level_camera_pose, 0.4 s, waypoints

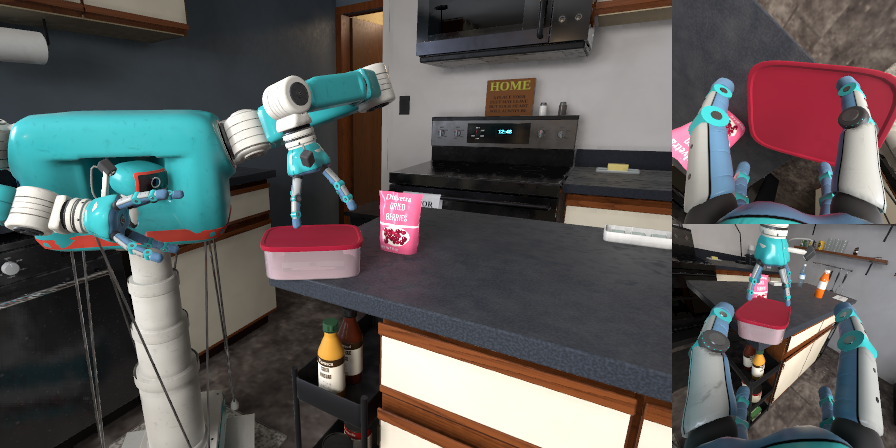R -300 182 674, 98 15 12, 1 54 -84, 126, tips 0 -73 123, 73 0 123, 0 73 123, -73 0 123. L -30 180 755, 27 96 -2, -60 15 -79, 126, tips 0 75 122, 73 0 123, 0 -72 123, -73 0 123. Camera 299, -1 27 96, 100 2 0
R425546418598515512501554416126t500500500i500500500m500500500r500500500 L492545439527596498440515421126t500500500i500500500m500500500r500500500

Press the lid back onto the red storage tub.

R425545419598515512502554416126t500501500 L499548438528596497427519434126t500497501r501500500
